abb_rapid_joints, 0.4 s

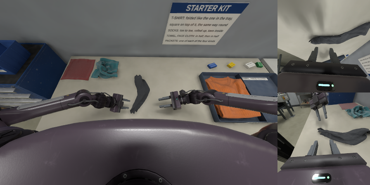R joints 72 72 -124 107 -9 38 -146, 339 -151 116, -1 90 -44, 100 1 0, 40. L joints 37 66 -80 123 -29 -13 13, 337 78 96, 18 -62 -76, 92 -18 36, 38. Torso joints 843. Base. Head 0 63. Camera 117 -1 713, 45 0 -89, 0 -100 0
T_ROB_R: MoveAbsJ [72.4,72.0,-124.5,106.8,-8.7,38.1,-145.8], vmax, fine, tool0;
T_ROB_R: g_MoveTo 40.0;
T_ROB_L: MoveAbsJ [37.2,66.0,-80.3,122.9,-28.7,-13.1,12.7], vmax, fine, tool0;
T_ROB_L: g_MoveTo 38.4;
Set_torso [842.6];
Set_base [0.0,0.0,0.0];
Set_head [-0.1,63.0];

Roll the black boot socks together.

T_ROB_L: MoveAbsJ [35.2,67.3,-78.5,126.7,-27.2,-19.9,27.3], vmax, fine, tool0;
T_ROB_L: g_MoveTo 42.4;
Set_base [0.0,0.1,0.0];
Set_head [0.0,63.0];
